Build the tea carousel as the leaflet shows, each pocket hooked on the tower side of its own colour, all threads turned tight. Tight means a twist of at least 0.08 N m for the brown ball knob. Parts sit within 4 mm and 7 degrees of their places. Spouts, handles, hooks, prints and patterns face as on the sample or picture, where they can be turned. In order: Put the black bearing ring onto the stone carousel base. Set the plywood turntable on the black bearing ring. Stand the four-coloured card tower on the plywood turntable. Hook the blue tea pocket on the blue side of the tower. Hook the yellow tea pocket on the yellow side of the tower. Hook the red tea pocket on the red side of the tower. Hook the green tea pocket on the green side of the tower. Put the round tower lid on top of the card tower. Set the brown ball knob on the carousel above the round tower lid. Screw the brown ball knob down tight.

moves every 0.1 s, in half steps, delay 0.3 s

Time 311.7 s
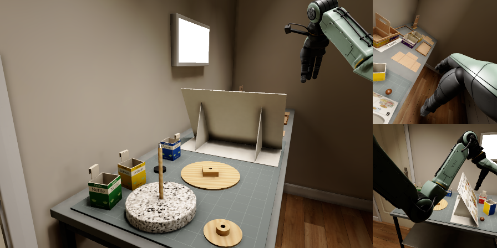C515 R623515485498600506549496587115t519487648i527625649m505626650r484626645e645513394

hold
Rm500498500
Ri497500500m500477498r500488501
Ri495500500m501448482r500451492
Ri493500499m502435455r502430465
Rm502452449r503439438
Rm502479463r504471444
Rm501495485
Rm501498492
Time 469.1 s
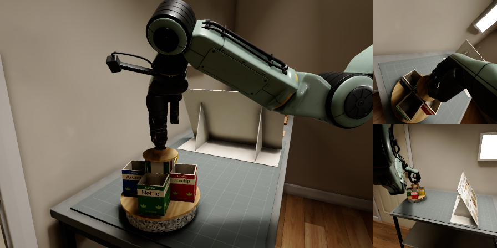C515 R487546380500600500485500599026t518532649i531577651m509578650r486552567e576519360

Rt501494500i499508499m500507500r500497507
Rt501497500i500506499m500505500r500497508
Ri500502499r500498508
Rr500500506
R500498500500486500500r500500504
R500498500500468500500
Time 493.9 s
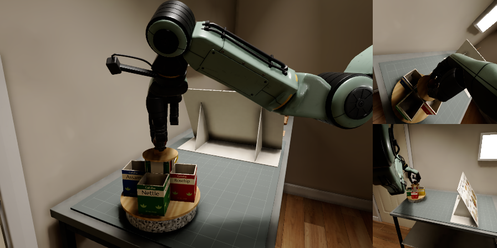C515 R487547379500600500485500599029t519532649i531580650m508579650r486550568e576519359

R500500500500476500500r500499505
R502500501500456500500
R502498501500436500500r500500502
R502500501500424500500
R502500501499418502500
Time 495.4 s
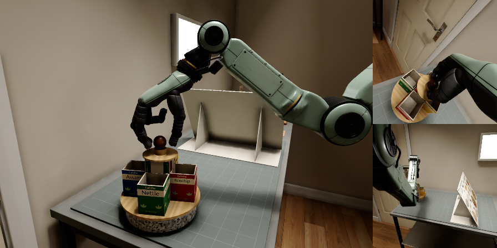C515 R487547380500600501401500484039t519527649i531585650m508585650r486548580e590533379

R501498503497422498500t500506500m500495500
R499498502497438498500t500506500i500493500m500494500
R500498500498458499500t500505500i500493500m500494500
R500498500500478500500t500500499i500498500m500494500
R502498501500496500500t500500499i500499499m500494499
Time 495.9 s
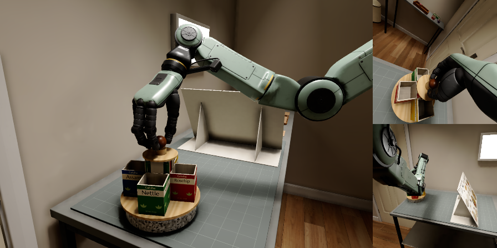C515 R487547380499600501441500419029t519532649i531579650m508582650r486548580e579521388

R502498501500518500500t500503499i500495498m500499499
R502500501500538500500t501508499i499493499m500498499r500500499
R502500501500560500500t501512498i499491498m500496498r500500496
R503500499500574500500t502513497m500494498
R503500499500580500500i498491498r500500496
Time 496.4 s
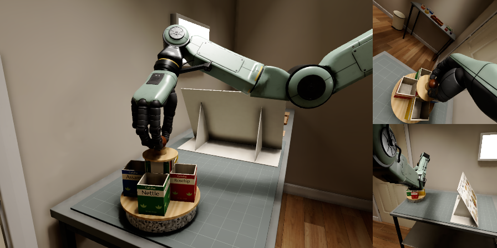C515 R487547380500600500453500412024t519533649i531577650m508576650r486548580e576516390

R501500498500582500500r500500497
R501500498500582500500t503511498r500500497
R501500498500580500500i499491497r500500497
R501500498503580499500t504512497r500501497
R502500497503582499500
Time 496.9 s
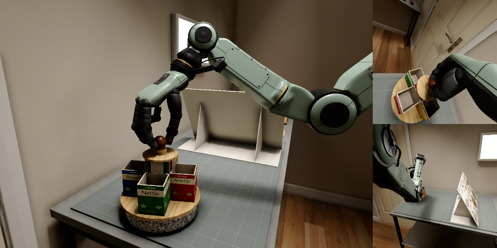C515 R487547380500600500408500462022t518535649i531576651m508576650r487549575e587531382

R501500496501582498500t506512498r500501497
R499500497501582498500
R499500497503584499500t510512498m499493497r500501497
R499498497503582499500
R500496500503564499500t505510497i498494498m500494497r500502499
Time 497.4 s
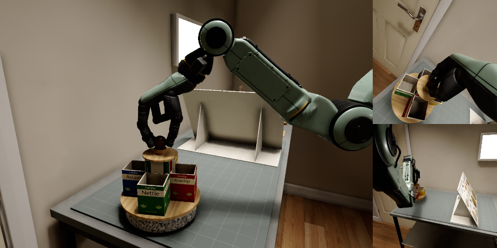C515 R487547380500600499408500538021t514535648i532575650m508576650r486550571e590535371

R502496501503544499500t505511497m500493497r500501499
R504496501500524500500t500510497m500492497
R504494501t499510497
hold
hold
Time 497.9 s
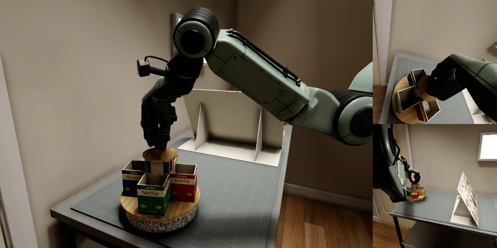C515 R486547379500600500450500586020t522536649i531573650m508577650r486552568e583528362

R504496501500508500500t499512497i498493499m499491497
R504496501500520500500t500517495i498491497m499489495
R504496501501530498500t500518495m499488495
R504494501500536500500
R504494501498534499500i499493498
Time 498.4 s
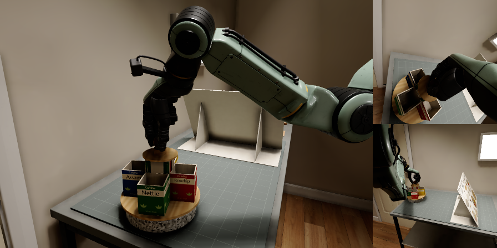C515 R487547379499600500457500590020t521536649i531573650m508577650r486551567e582527362

R504494501498528499500
R504494501500516500500
hold
hold
Rt503513496i498494498m500491496
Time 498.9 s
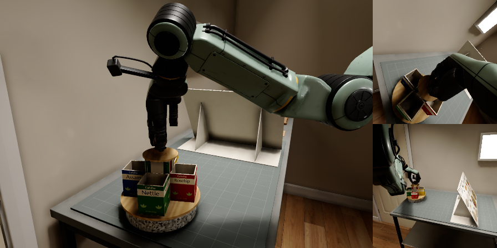C515 R487548379500600500484500599019t518536648i532573650m507577650r486551567e577520360

Rt501504499i499498499m500497499
Rt500499500i500501500m500501500
hold
Rm500501500
Rt500500499i500500499m500501500
Rt500498500i500502500m500503500
Rt501494500i499508500m500507500r500499504
Rt501490500i500513499m500509499r500499506
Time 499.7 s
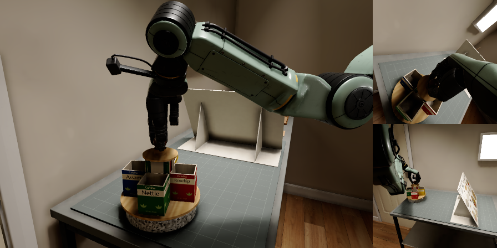C515 R487547379499600500485500599024t518534649i532576650m507578651r486551567e576519359

R500498500t501499500i499504499m500500499r500499506
R503488499t501499500i499502500m501500500r500499506
R506476499499496502500t501498500i499502500m501502500r500499506
R513462499497486508500t501492500i499506500m500508500r500498505
R524456500498480513500t500489500i500509500m500511500r500499503
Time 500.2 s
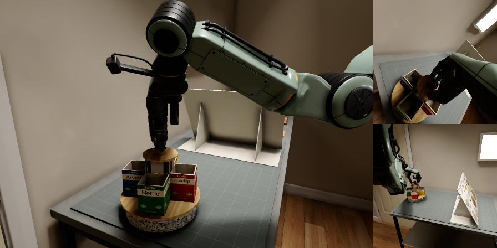C515 R487546379500600500485500599038t519528648i532585649m507584650r487550573e576519359

R532462500496476517500t500491500i500508500
R534470499493472517500r500500501
R535476502493470517500t500498500
R533482501493470517500
R533486501491470516500
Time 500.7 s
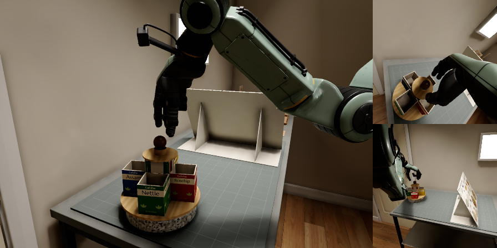C515 R492536379489599496469500595058t519518648i531594650m508595650r487548579e582526361

R533486501489470516500
R535488502489472516500
R532490503490472515500
R528494502489474512500
R523496501489478509500
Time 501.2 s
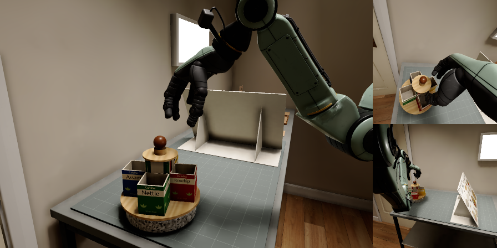C515 R501531379475595483442500582060t519516648i531595650m508595650r487548580e595538367

R516496501491486506500
R506498502495494504500
hold
hold
R500500500
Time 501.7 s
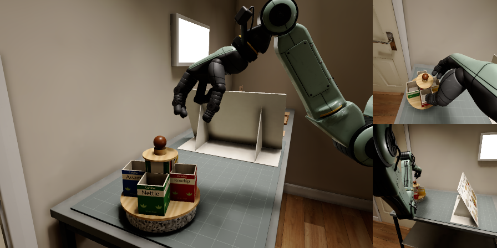C515 R507529379471591470428500569060t519516648i531595650m508595650r487548580e604545373

hold
R500500500501498498500t500503500i500498500m500498500
R494500501504494498500t500506500i500495500m500495500
R487500501505488496500m500495500
R474504502510476492500t500505500i500495500m500495500
R464506502514466490500t500502500i500499500m500499499
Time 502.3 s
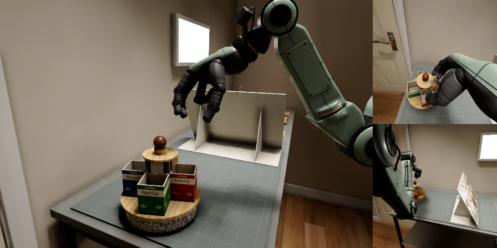C515 R507530378471591469427500568059t519517648i531595650m508595650r487548580e604545374

R460506502517460490500t500506499i499498500m500497499r500500497
R460508502520456489500t500501500i500499500m500499500r500500501
R461510500520456492500t500502500m500498500r500501500
R461514500521456495500t500498501m500500501r500500502
R464518499522454496500
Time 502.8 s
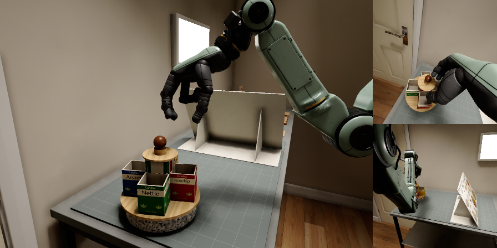C515 R500531379486596474412500547047t519524648i531590650m508589649r487548579e597539376

R467524499521456498500m500501500
R472532498519460501500
R480536498515466503500t500503500i500499501m500497500
R490536500509478501500t500506500i500496500m500495500
R497534501504490501500i500495500
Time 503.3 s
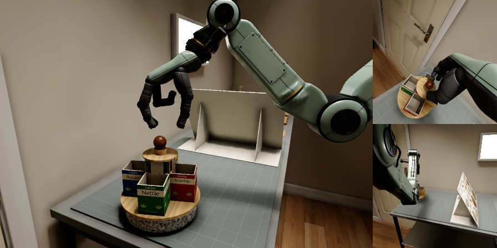C515 R490536380500600492400501505046t519524649i531589650m508588650r487548580e588532379

R500528500502496501500t500505500i500494500m500495500
R501520498t500505500i500495500m500495500
R500510500t500505500i500495500m500495500
Rt500505500i500494500m500495500
R500500500t500505500i500495500m500495500
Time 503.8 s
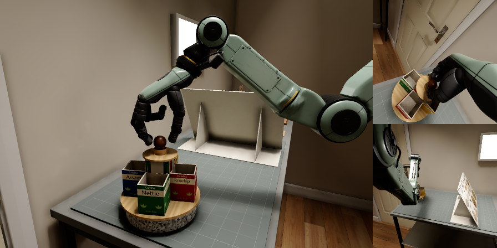C515 R487545380500600500401500487035t519529649i531584650m508583650r487548580e589533379

Rt500505500i500499500m500495500
Rt500503499i499498499m500499499r500500499
Rt501507498i499496499m500498499r500500497
R500500500500502500500m500498498r500500496
R500500500500516500500
R501500498500534500500m500497499r500500496
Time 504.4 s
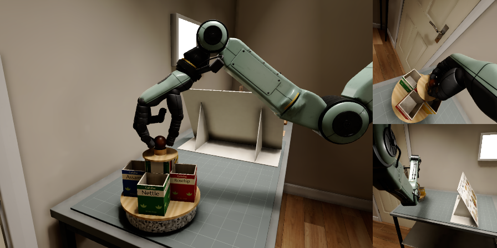C515 R487547380500600500401500487024t519535649i531578650m508578650r487548580e590533379

R501500498500554500500t501507498
R500500500502570501500r500500497
R499500497502578501500t504508498i499495499m500496499r500501497
R498498496500576500500t505509498i499495498m500496498r500501497
R499498497501558498500t506510498m500495498r500501497
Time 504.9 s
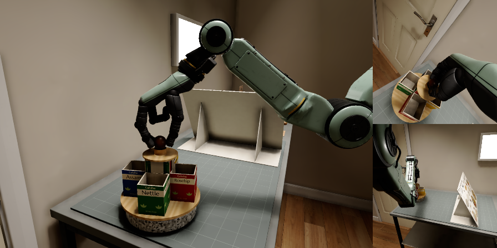C515 R487547380500600499402500519023t517536648i531578650m508578650r487548574e591535375

R500498500503540499500t503509498r500501497
R502498501503520499500
hold
Rr500502499
hold
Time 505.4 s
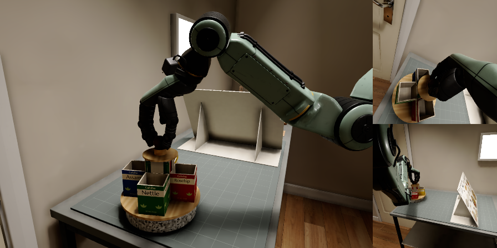C515 R487547379500600500425500567023t518536648i531577650m508578650r487550569e588532366

R500498500500502500500t503511497i499494498m499494497
R500498500500512500500t504515496i498492498m499492497
R500498500500522500500t504516496m499491497
R500498500500530500500i498491498
R500498500500536500500
R500498500500536500500t506517495m500493497
R498498499500528500500
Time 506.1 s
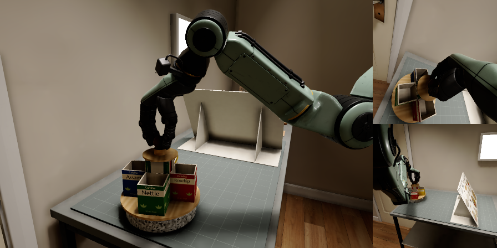C515 R487547379500600500432500573022t518536648i531577650m508577649r487552568e586531365

R498498499500516500500
Rt510517495
hold
hold
R498498499500500500500t508512497i499495498m500495498
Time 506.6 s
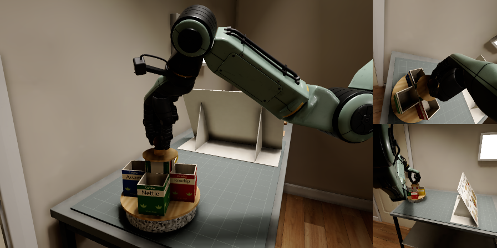C515 R487547379500600500453500588022t515536648i531576650m508577649r487552568e583527362

Rt502504500i500498500m500498500
Rt500499500i500501500m500501500
hold
Rt501500500i500501500m500501500
Rt501500500i500501500m500501500
Rt501497500i500503500m500503500
Rt502492500i500507500m500508500r500498504
Rt503490500i500508500m500509500r500497507
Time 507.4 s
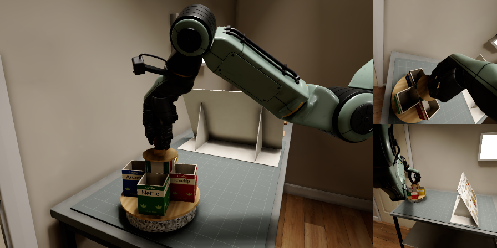C515 R487547379500600500453500588026t515534648i531578650m508579650r487552568e582527362

R502498501t503499500i500501500m500501500r500497508
R502490501t502500500i500501500m501500500r500499507
R504480501499498502500t501498500i500503500m500503500r500499505
R514464500497494508500t501492500i500508500m500508500r500500503
R524454500494490513500t501490500i500510500m500510500
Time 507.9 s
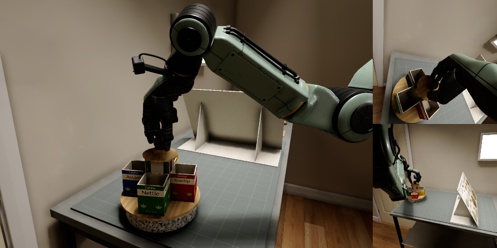C515 R487546379500600500453500588039t518527649i531584650m508586650r487549575e582527362

R536456501489486516500r500500501
R542462502486482520500m500503500
R545472502485480521500t500498500
R545478502485480519500
R543482501483480518500
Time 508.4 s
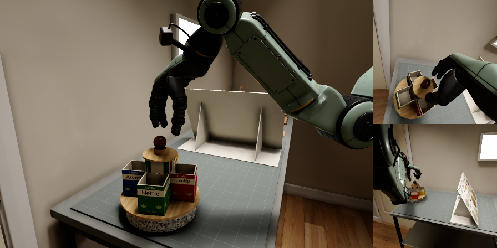C515 R493536379489599493445500584058t519518649i531594650m508596650r487548579e586531364

R540486501483482518500
R538490502484484516500
R529492500488488511500
R516496501493492507500
R504500501
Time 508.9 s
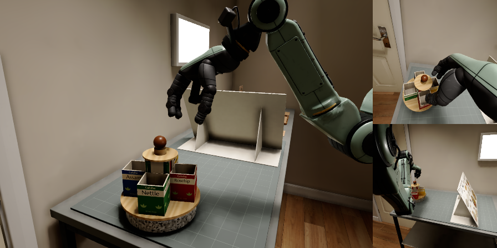C515 R504530379474593475431500572060t519517649i531595650m508596650r487548580e599542371

R501502498
hold
hold
hold
hold
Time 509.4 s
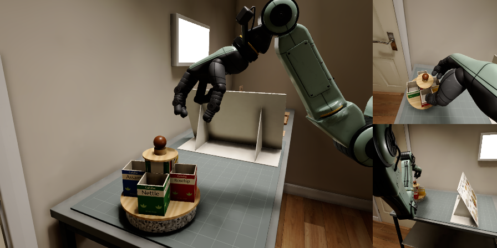C515 R507529378471591470427499569060t519517649i531595650m508596650r487548580e605545373

hold
hold
hold
hold
hold
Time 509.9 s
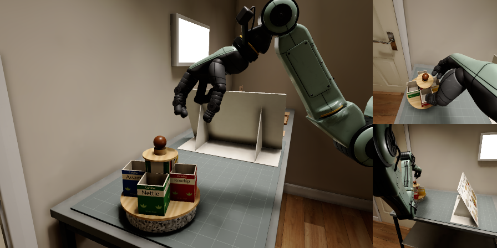C515 R507529378471591470427500569060t519517649i531595650m508596650r487548580e605545373

hold
hold
hold
hold
hold
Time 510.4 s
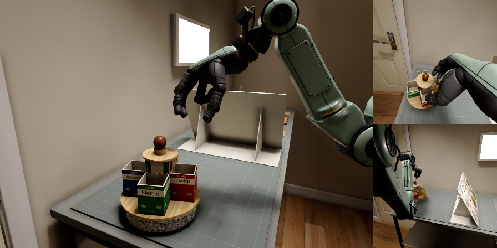C515 R507529378471591470427500569060t519517649i531595650m508596650r487548580e605545373

done
